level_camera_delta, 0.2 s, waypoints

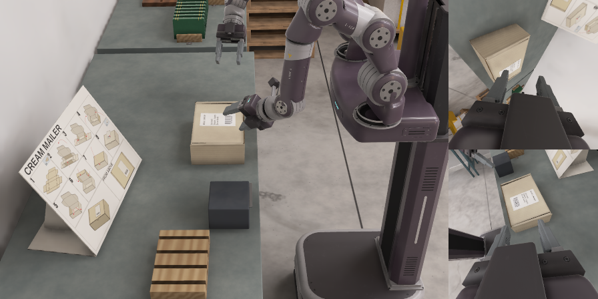R -13 903 1774, -14 61 -78, -98 2 19, 60. L 7 917 1428, -63 54 55, -65 -76 1, 60. Base. Camera 1103, -2 58 81, 100 3 0

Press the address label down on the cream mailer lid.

R500501500 L501500501 B500500500
